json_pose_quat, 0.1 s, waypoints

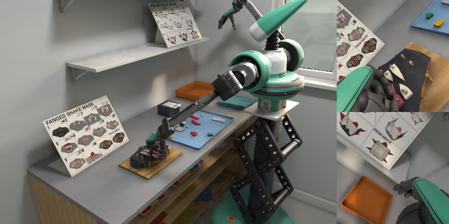R 509 -333 570, 0 0 -100, 99 10 0, 96, tips 15 -12 123, 21 106 124, 4 106 125, -13 107 122, -28 104 102. L 277 580 66, 1 -1 -100, -99 11 -1, 2, tips 18 -35 106, 18 -59 108, 6 -43 74, -10 -40 66, -22 -39 59. Base. Camera -637 1414 827, 65 -65 -40, -71 -70 -2
{"right": {"position": [0.509, -0.333, 0.570], "rotation": [0.000, 0.670, 0.742, -0.001], "gripper": 0.096, "thumb": [0.015, -0.012, 0.123], "index": [0.021, 0.106, 0.124], "middle": [0.004, 0.106, 0.125], "ring": [-0.013, 0.107, 0.122], "little": [-0.028, 0.104, 0.102]}, "left": {"position": [0.277, 0.580, 0.066], "rotation": [0.001, -0.668, 0.744, -0.009], "gripper": 0.002, "thumb": [0.018, -0.035, 0.106], "index": [0.018, -0.059, 0.108], "middle": [0.006, -0.043, 0.074], "ring": [-0.010, -0.040, 0.066], "little": [-0.022, -0.039, 0.059]}, "base": [0.000, 0.000, 0.000]}

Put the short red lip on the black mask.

{"right": {"rotation": [0.000, 0.673, 0.739, -0.002]}, "left": {"position": [0.277, 0.578, 0.074], "gripper": 0.001, "thumb": [0.018, -0.034, 0.106], "index": [0.019, -0.059, 0.107], "middle": [0.006, -0.044, 0.075], "ring": [-0.010, -0.040, 0.067], "little": [-0.021, -0.039, 0.059]}, "base": [0.000, 0.000, -0.001]}
